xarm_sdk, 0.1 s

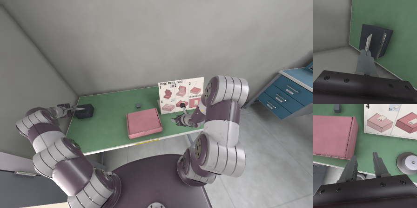R 383 -234 183, 59 20 -79, 33 -94 1, 40. L 638 517 173, 71 0 -70, -70 0 -71, 0. Base. Head -12 50. Camera 18 -15 827, 63 -13 -77, -21 -98 0
right.set_servo_cartesian([382.8, -234.3, 183.0, 179.6, -38.3, 19.5])
right.set_gripper_position(362)
left.set_servo_cartesian([638.2, 516.5, 173.5, -134.8, 0.3, -90.0])
left.set_gripper_position(3)
base.move(0.0, 0.0, 0.0)
head.move(-12.0, 50.0)

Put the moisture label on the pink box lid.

right.set_servo_cartesian([382.6, -234.3, 183.0, 179.7, -38.3, 19.5])
left.set_servo_cartesian([638.2, 516.5, 176.6, -134.8, 0.3, -90.1])
left.set_gripper_position(0)
base.move(0.1, 0.0, 0.0)
head.move(-11.9, 50.0)
